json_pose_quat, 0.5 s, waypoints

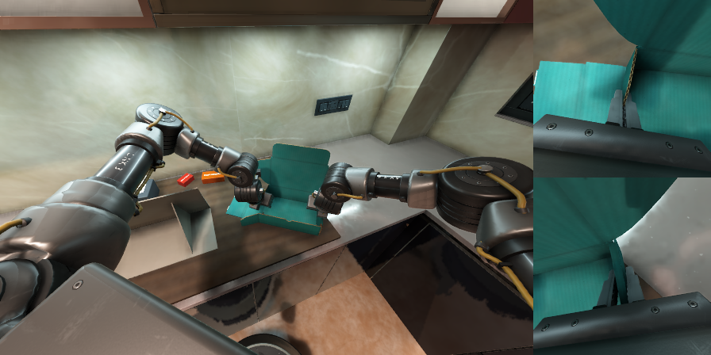R 624 0 43, 52 5 -85, 12 -99 1, 15. L 576 227 39, 54 0 -84, 0 -100 0, 2. Base. Head 22 42. Camera 127 31 615, 69 28 -67, 37 -93 0
{"right": {"position": [0.624, 0.000, 0.043], "rotation": [0.009, -0.961, -0.058, -0.272], "gripper": 0.015}, "left": {"position": [0.576, 0.227, 0.039], "rotation": [0.000, 0.959, 0.001, 0.283], "gripper": 0.002}, "base": [0.000, 0.000, 0.000], "head": [0.384, 0.732]}

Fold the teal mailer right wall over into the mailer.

{"right": {"position": [0.627, -0.005, 0.042], "rotation": [-0.072, -0.952, -0.087, -0.285]}, "left": {"position": [0.578, 0.228, 0.037], "rotation": [0.001, 0.959, 0.001, 0.283], "gripper": 0.000}, "base": [0.000, 0.000, 0.001]}
